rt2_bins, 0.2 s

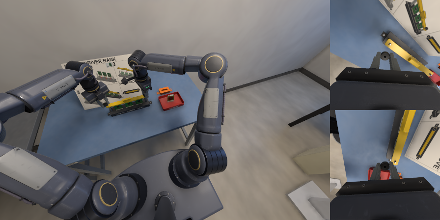R 507 -70 139, 0 0 -100, 96 27 0, 25. L 518 167 139, -1 0 -100, 52 -86 0, 25. Base. Camera 40 -24 646, 52 -19 -83, -35 -94 0

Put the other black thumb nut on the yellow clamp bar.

0 144 128 125 128 129 154 207 142 128 123 128 127 140 206 128 128 128
